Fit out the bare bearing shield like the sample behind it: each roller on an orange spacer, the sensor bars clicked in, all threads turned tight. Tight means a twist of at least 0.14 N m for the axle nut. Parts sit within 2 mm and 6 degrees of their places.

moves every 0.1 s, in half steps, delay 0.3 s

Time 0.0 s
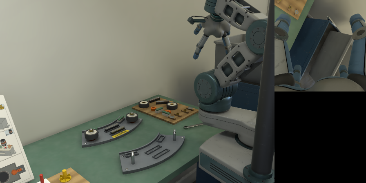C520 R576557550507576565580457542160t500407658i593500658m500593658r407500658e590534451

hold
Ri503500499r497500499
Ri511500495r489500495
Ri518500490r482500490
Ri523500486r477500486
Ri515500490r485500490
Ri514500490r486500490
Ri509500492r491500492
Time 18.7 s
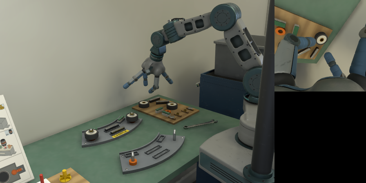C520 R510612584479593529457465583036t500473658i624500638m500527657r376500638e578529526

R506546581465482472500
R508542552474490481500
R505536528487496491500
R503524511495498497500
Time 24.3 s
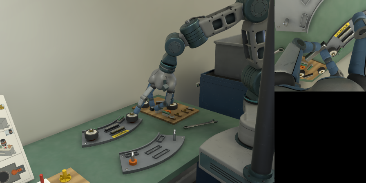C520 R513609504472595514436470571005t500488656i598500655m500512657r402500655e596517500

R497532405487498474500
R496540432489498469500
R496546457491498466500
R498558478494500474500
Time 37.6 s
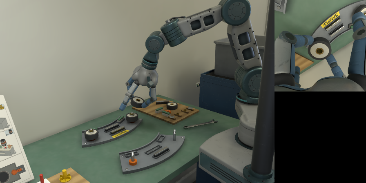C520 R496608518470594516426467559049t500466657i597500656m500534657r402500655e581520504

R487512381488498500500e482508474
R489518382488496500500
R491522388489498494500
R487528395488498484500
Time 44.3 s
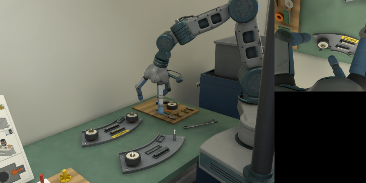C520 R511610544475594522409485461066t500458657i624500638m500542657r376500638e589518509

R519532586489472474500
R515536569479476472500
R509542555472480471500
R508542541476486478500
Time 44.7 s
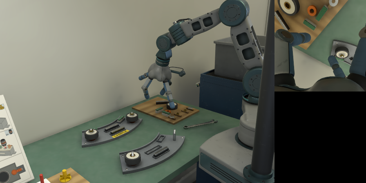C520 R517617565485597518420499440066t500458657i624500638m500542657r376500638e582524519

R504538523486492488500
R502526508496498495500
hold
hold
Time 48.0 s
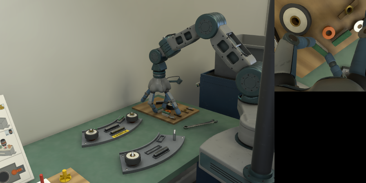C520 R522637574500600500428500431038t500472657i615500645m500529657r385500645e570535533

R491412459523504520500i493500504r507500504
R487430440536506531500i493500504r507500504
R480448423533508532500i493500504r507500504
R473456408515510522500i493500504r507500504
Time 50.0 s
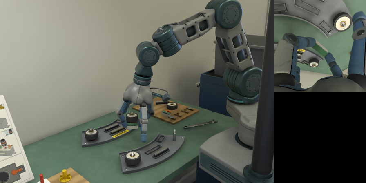C520 R490616480485599502408487463038t500472657i598500656m500529657r402500656e564523495

R499566497
R502550501
R502530501
R502514501
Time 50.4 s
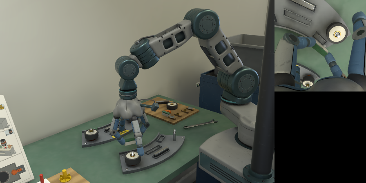C520 R489629477500600500407500463038t500472657i598500656m500529657r402500656e550530493

hold
hold
hold
R500500500500502500500
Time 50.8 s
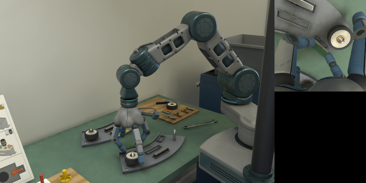C520 R489633477500600499407500463038t500472657i598500656m500529657r402500656e549531493

R502502501
R502506501501502498500
R502508501
R500508500
R500508500
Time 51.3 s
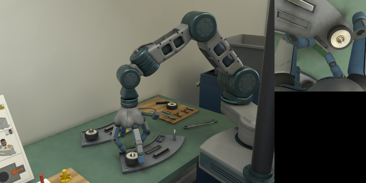C520 R489633477500600499407500464038t500472657i598500656m500529657r402500656e549531493

R500510500
R500510500
R500510500
R500510500
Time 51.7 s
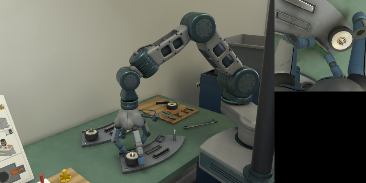C520 R489635477501600500407500465038t500472657i598500656m500529657r402500656e548532493

hold
R500502500
hold
hold
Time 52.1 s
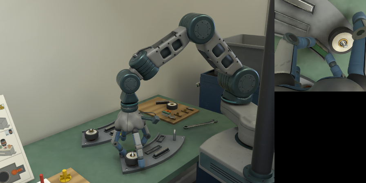C520 R489637477501600500407501465038t500472657i598500656m500529657r402500656e547532492

Rt500508497m500486494
R500498500t500501500m500501500
Rt500498500m500502500
Rt500496500m500504500
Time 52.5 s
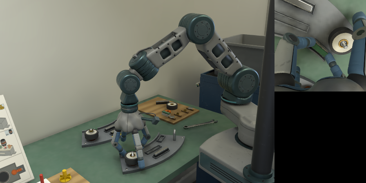C520 R489637477501600500407500465038t500472657i598500656m500529657r402500656e547532492

Rt500494500i507500496m500505500r493500496
Rt500494500i515500491m500505500r485500491
Ri515500491m500503500r482500488
R500490500i516500489r486500490
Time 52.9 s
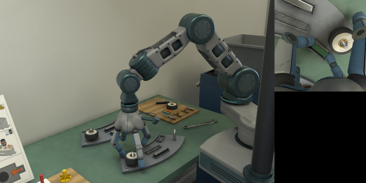C520 R489637477501600500407500465047t500468657i599500655m500533657r401500655e547532492

R500470500i513500490r488500491
R503446504500502504500i510500492
R508422511501506510500i506500495r494500495e555474512
R516418525505510521500i503500497r497500497
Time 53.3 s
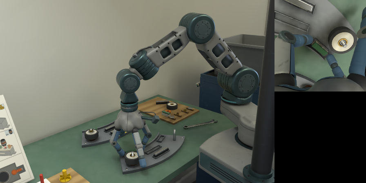C520 R489634477501600500407500464054t500464657i618500644m500536657r383500643e548531493

R523432538505516537500r498500498
R531450556507524542500i501500499
R538458573505530532500
R542464587503534520500
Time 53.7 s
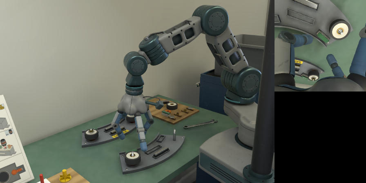C520 R491619481484599503405486471054t500464657i623500639m500536657r377500639e565524496

R543472596500540509500
R548478604496544503500
R548482608497544501500
R548488608497544501500
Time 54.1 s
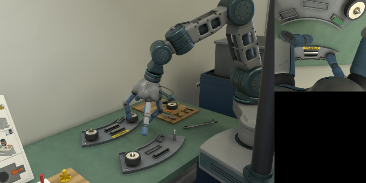C520 R500611499469595511405470495054t500464657i624500638m500536657r376500638e584519500

R549494606497546501500
R551500607497546501500
R550504609498544504500
R548510608498544504500
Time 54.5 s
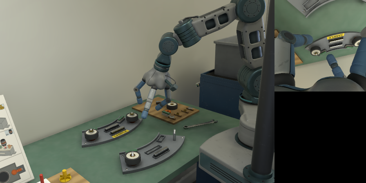C520 R510608522473595518409469527054t500464657i624500638m500536657r376500638e593518504

R549516606498544504500
R545520605496544503500
R544526599495540502500
R540532590487536495500
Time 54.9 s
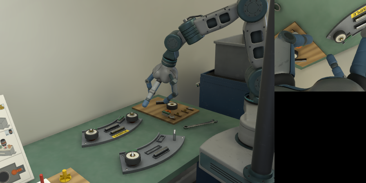C520 R521610545478595524423468555054t500464657i624500638m500536657r376500638e597518507

R531536576475530487500
R522540560468524480500e448540570
R515544547466518479500e446544573
R514544533475512484500
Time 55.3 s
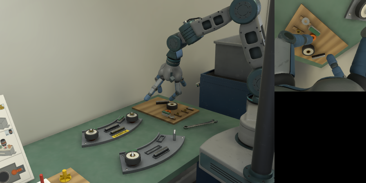C520 R530617564487598518440478577054t500464657i624500638m500536657r376500638e591521516

R506538519487506491500
R502524505
R502510501
hold
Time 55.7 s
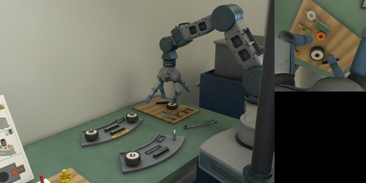C520 R533626571500600500447500585054t500464657i624500638m500536657r376500638e582529528

hold
hold
R498506495t500505500m500495500
R495514493t500509500
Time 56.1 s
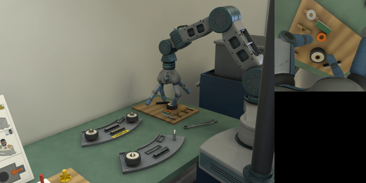C520 R533627571500600500447500585054t500464657i624500638m500536657r376500638e581530529

R494516490t500504500
R492514489499500502500t500504500m500495500
R494514490m500495500
R496518491t500504499i498500501m500494498r501500501
R498520495t500501500i499500500m500498500r499500500
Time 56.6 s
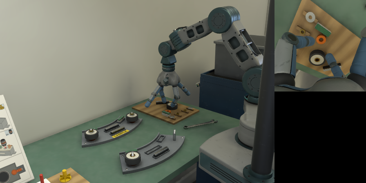C520 R532630570500600500447500585043t500470657i624500638m500532657r376500638e580530529

R499520497t500505498i498500502m500491497r502500502
R500520500t500498501i501500499m500502501r499500500
R500520500t500504498i500500501m500493497r502500502
R500518500t500498502i501500499m500504502r499500499
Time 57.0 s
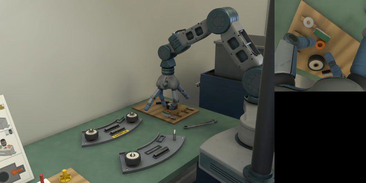C520 R531634568500600500447500585035t500473657i623500639m500527657r376500638e579531529

R500516500t500499501
hold
hold
hold
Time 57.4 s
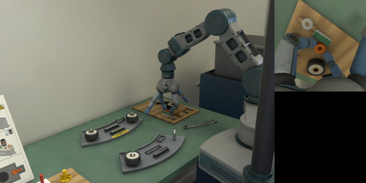C520 R531638568500600500447500585031t500474657i624500638m500524656r377500639e578533530

Rt500505500m500495500
hold
Rt500505500m500495500
Rt500505500m500495500
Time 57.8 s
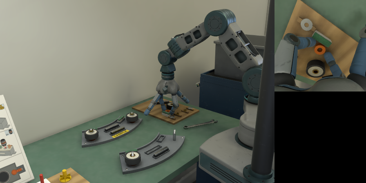C520 R531638568500600500447500585034t500474657i624500638m500527658r376500638e578533530

Rt500505500m500495500
Rt500501499m500497498
Rt500504497i498500502m500491495r502500501
Rt500508495i494500505m500485492r505500505
